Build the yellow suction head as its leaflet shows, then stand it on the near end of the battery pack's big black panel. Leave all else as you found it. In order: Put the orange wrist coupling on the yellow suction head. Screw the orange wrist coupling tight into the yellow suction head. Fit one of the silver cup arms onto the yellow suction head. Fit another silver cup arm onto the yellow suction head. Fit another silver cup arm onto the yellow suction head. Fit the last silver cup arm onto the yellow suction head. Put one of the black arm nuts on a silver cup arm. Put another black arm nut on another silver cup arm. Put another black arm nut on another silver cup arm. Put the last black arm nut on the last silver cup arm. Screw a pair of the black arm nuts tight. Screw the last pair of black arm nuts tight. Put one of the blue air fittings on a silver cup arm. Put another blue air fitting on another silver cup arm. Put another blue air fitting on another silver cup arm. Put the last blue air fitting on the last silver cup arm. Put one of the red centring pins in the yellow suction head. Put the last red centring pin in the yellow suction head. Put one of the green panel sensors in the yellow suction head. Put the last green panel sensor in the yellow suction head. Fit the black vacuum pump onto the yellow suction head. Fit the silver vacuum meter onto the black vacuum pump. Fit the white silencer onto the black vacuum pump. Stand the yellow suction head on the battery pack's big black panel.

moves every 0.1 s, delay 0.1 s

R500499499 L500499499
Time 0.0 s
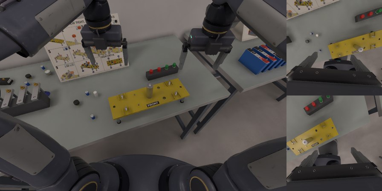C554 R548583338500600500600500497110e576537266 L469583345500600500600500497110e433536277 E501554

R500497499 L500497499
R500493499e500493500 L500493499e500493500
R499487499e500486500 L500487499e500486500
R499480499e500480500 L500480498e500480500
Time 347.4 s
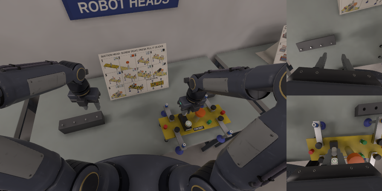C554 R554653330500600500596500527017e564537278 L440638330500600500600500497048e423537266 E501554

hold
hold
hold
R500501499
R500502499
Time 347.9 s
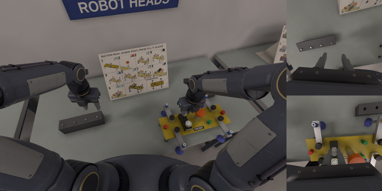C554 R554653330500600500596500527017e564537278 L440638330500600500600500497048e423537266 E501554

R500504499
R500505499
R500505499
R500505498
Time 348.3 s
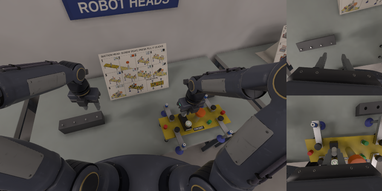C554 R554655330500600500596500527017e563538280 L440638330500600500600500497048e423537266 E501554

R500505498
R500506499
R500506499
R501505499
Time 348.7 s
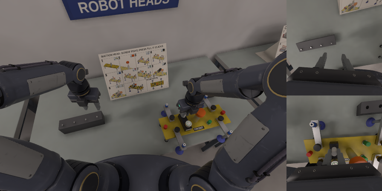C554 R554658330500600500596500527017e562538282 L440638330500600500600500497048e423537266 E501554

R501506499
R501508499
hold
hold
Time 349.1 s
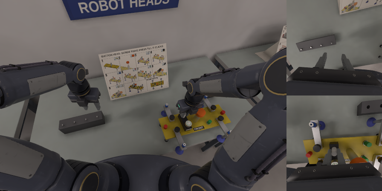C554 R554658331500600500596500527017e562538283 L440638330500600500600500497048e423537267 E501554

R501503499
R501500499500500500513
hold
hold
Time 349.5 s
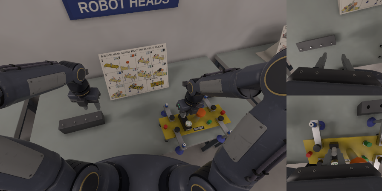C554 R554658330500600500596500527017e562538282 L440638330500600500600500497048e423537266 E501554

R500499499
hold
R500499499
R500497499
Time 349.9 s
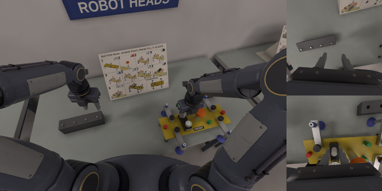C554 R554658330500600500596500527030e562538282 L440638330500600500600500497048e423537266 E501554

R500487499501501500500
R501473499501503500516
R504456498500509500500
R509446496500515500521
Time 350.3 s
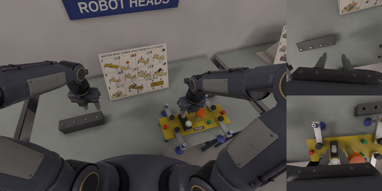C554 R554650330500600500597500523030e564537277 L440638330500600500600500497048e423537266 E501554

R520455490500517500500
R529472486500516500500
R524494489499512500500
R513510494499507500500
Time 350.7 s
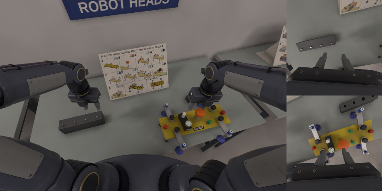C554 R563635326500600501600500499051e573535260 L440638330500600500600500497048e422537267 E501554

R504511497
R501504498
hold
hold
